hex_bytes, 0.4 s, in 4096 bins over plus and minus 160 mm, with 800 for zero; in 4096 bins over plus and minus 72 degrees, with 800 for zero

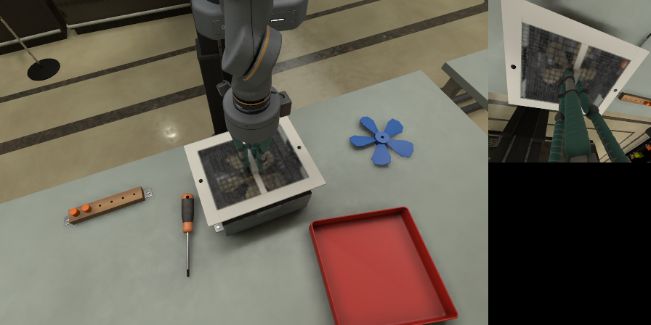R -1 553 328, 0 100 0, -17 0 -98, 22. Base. Camera 687, -4 86 50, 100 4 0

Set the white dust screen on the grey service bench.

93672B6A08037FC880E76800800800
